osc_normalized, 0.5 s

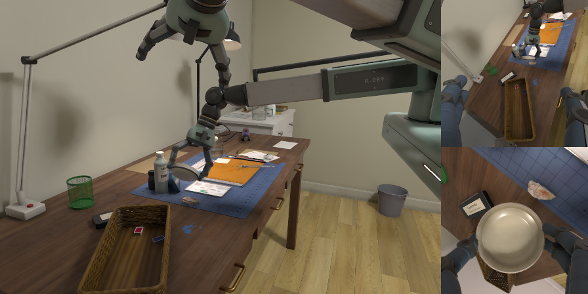R 724 -72 133, 27 38 -88, -81 -40 -42, 84, tips 0 -56 145, 12 46 147, -12 43 147. L 588 251 453, 47 -65 -60, -88 -28 -38, 126, tips 0 75 145, 12 -74 147, -12 -74 147. Camera 377 754 462, 27 -92 -27, -96 -28 1

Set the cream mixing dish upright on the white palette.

[-0.057, -0.438, -0.171, -0.563, -0.008, 0.090, -0.09, 0.000, 0.000, 0.000, 0.000, 0.000, 0.000, 0.000, 0.000, 0.000, 0.000, 0.000, 0.000, 0.000, 0.000, 0.000, -1.00, 0.000, 0.000, 0.000, 0.000, 0.000, 0.000, 0.000, 0.000, 0.000]
